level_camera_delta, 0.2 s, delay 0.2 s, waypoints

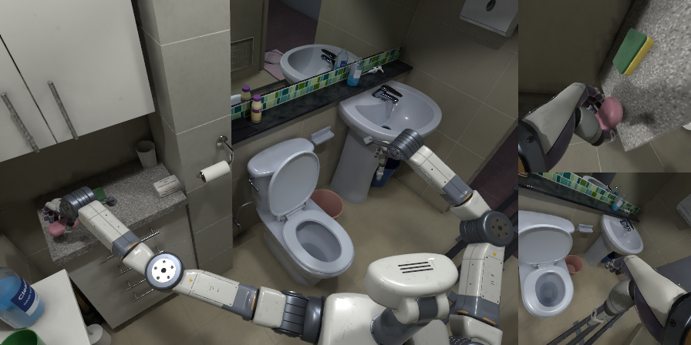R 467 792 805, 0 100 0, 23 0 97, 96, tips 15 -12 123, 21 106 124, 4 106 125, -13 107 122, -28 104 102. L -594 919 602, -40 88 -28, 59 2 -81, 51, tips 15 -12 124, 21 -77 125, 4 -78 125, -13 -72 122, -28 -73 110. Camera 988, 4 72 69, 100 -5 0

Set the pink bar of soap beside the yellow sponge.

R500500500 L580500591500500500485t500487499i500506499m500505499r500501500l500499500
